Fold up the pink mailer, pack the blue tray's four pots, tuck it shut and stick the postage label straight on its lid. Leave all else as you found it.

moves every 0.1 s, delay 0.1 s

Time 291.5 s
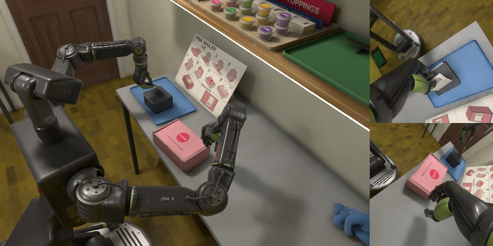C543 R529709438511598487435518574029t515525625i521569625m504570626r488570622l473572609e520679362 L458701541552577538562436545000t516460624i521447625m504449625r487452622l472450609e379653518

L509475480
L516483465501500499500
L521494454501499498500
L523499449501499498500
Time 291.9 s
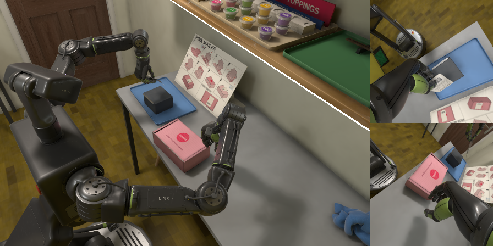C543 R529709438512598487435518574029t515525625i521569625m504570626r488570622l473572609e520679362 L462691533552576538562435545000t516460624i521447625m504449625r487452622l472450609e383648516

L523499449501500499500e525492493
L523499449501500499500e527491491
L523499448501500498500e530492489
L523500448501500498500e532494487
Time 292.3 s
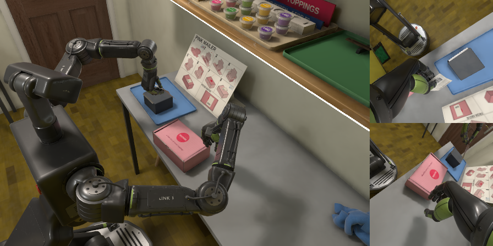C543 R529709438511598487435518574029t515525625i521569625m504570626r488570622l473572609e520679362 L475691508553574540559433544000t516460624i521447625m504449625r487452622l472450609e397644512

L523499449t499494498i500503499m501503498l500501500e534493484
L523499449500500499500e535493481
L523499449501500498500e535493478
L522499449501500498500e536495475
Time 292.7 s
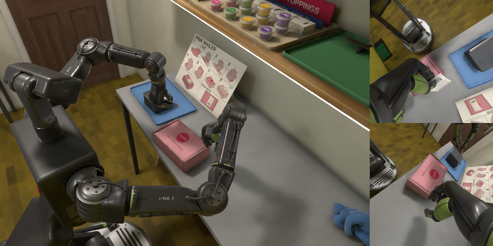C543 R529709438511598487435518574029t515525625i521569625m504570626r488570622l473572609e520679362 L484691489554573541558432544000t515460624i521447625m504449624r487452622l472451609e409641507

L521500450501500498500e535496473
L518508455e531500475
L514516464500500499500
L507523480500500499500
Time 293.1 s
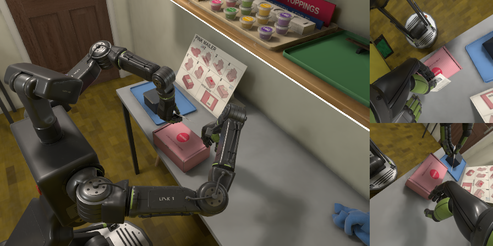C543 R529709438511598487435517574029t515525625i521569625m504570626r488570622l473572609e520679362 L494693467556571543557430543000t515460624i521447625m504449624r487452622l472451609e423639495

L501524494
L498515500
L498505501i500504499m500502500
hold
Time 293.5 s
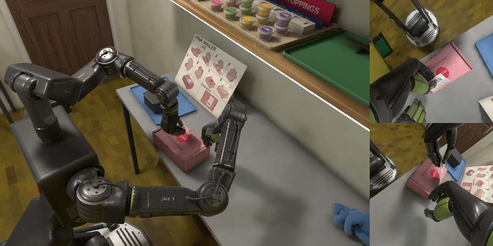C543 R529709438511598487435517574029t515525625i521569625m504570626r488570622l473572609e520679362 L496702462556571543556429543000t515460624i521447625m504449624r487452622l472451609e428644493

hold
hold
hold
L498499501
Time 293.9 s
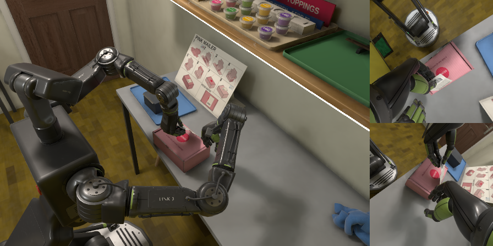C543 R529709438511598487435517574029t515525625i521569625m504570626r488570622l473572609e520679362 L496702462556571543556429543000t515460624i521448625m504449625r487452622l472451609e428644493

L498499502
hold
hold
hold
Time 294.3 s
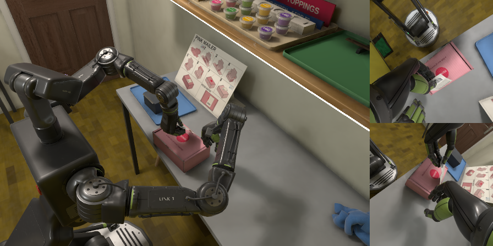C543 R529709438511598487435517574029t515525625i521569625m504570626r488570622l473572609e520679362 L496702462556571543556429543000t515460624i521448625m504449625r487452622l472451609e428644493

L498504501500498500500
L498509501500497500500
L496513499
L494514496
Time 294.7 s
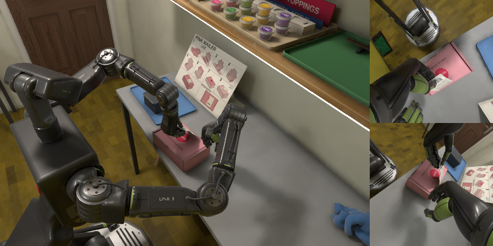C543 R529709438511598487435517574029t515525625i521569625m504570626r488570622l473572609e520679362 L496706462555571544555430544000t515460624i521448625m504449625r487452622l472451609e428646494

L493514495500500499500e500503501
L492513495
L492512496501500498500
L493512496502500498500
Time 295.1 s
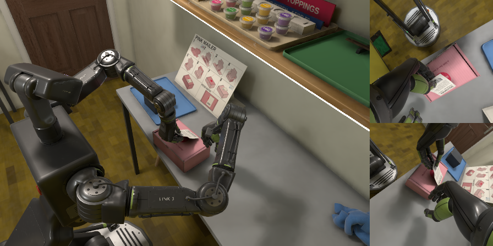C543 R529709438511598487435517574029t515525625i521569625m504570626r488570622l473572609e520679362 L493712460555570545555429544000t515460624i521448625m504449625r487452622l472451609e428647494

L493512496502500498500
L493510495502500497500
L495506497
Lt500494498m500503498
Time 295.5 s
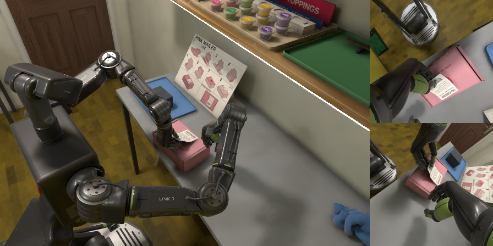C543 R529709438511598487435517574029t515525625i521569625m504570626r488570622l473572609e520679362 L491717458558567547552425542000t515460624i521448625m504449625r487452622l472451609e429649494

hold
hold
L498499499500501500500
L498499499500502500500
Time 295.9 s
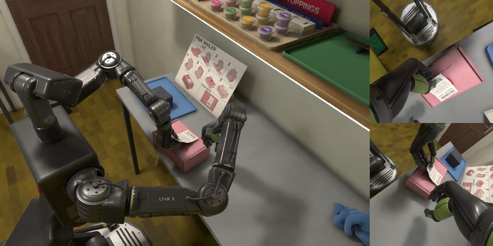C543 R529709438511598487435517574029t515525625i521569625m504570626r488570622l473572609e520679362 L491717458558567546552426542000t516460624i521448625m504450625r487452622l472451609e429649494

L498499499500503500500
L498499498500503500500
hold
hold
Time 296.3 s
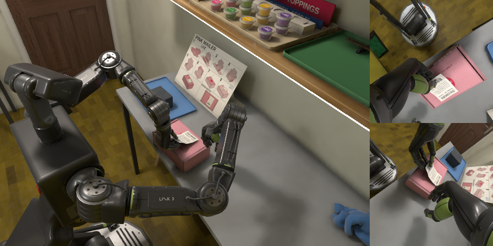C543 R529709438511598487435517574029t515525625i521569625m504570626r488570622l473572609e520679362 L491717457560567544554426540000t516460624i521448625m504450625r487452622l472451609e428649495

hold
R488501512
R477504525
R473506531
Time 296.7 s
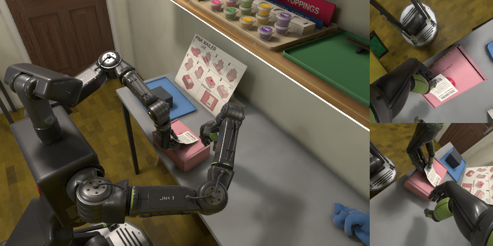C543 R526709441511598487435517574029t515525625i521569625m504570626r488570622l473572609e520679363 L491717457560567544554426540000t516460624i521448625m504450625r487452622l472451609e429649494

R474505531
R474505529e495499523
R474506528
R476507527501501500500
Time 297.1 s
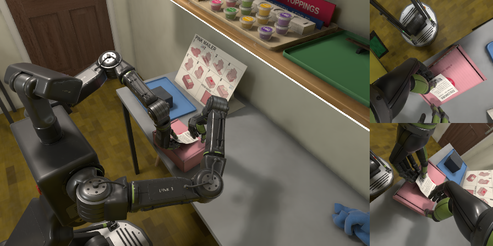C543 R515712454512598486435518574029t515525625i521569625m504570626r488570622l473572609e518680374 L491717458560567544554426540000t516460624i521448625m504450625r487452622l472451609e429649494

R479511524
R487515515
R494518505
R499516500
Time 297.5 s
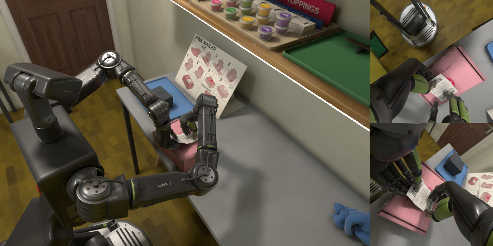C543 R508720463511598487436518575029t515525625i521569625m504570626r488570622l473572609e515684382 L491717458560567544554426540000t516460624i521448625m504450625r487452622l472451609e429649494

R500511499
R499509499
R499510499
hold
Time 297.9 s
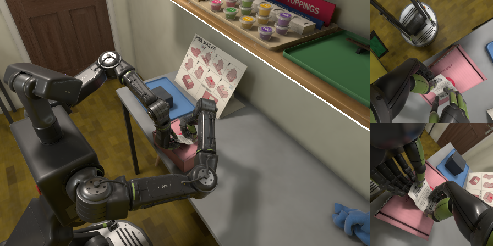C543 R507722464511599488436516575027t515525625i521567624m504567624r488570622l473572609e514686381 L491717457560567544554426540000t515460624i521448625m504449625r487452622l472451609e429649494

Ri500503502
R501509497i500504502m500504501
Ri500505502m500505502
Rm500505502 Lt501495499m500502499r500501500
Ri501507502m500505502 Lt500498500i500501500m500501500
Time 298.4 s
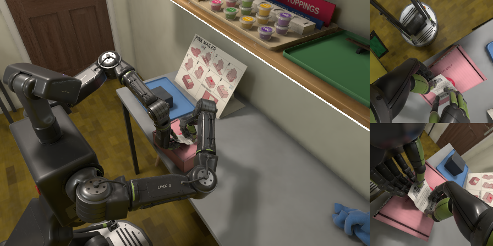C543 R507722464511599489436515575027t515525625i521566624m504567624r488570622l473572609e514686381 L491717457560567544554426540000t515460624i521448625m504449625r487452622l472451609e429649494

Rm500505502 Lt500501500i500499500m500499500r500499500l500499500
Ri501507502m500506502 Lt500503500i500496500m500497500r500496500l500496500
Ri501508502 Lt500505500i500493501m500494500r500494500l500495500
Lt500509500i500489500m500490500r500488500l500485500
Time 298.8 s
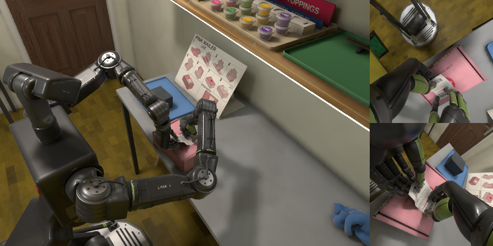C543 R507722464510599489436515575027t515525625i521567625m504568625r488570622l473572609e514686381 L491717457560567544554426540000t515462624i521447625m504447625r487451622l472450609e429649494

Ri500509502m500506502 Lt500507500m500489500r501490500l500488500
Lm501489499r501493499
Ri500509502m499506502 Lr500494500l500495500
Ri500510502m499506502 Lm500497499l500497500
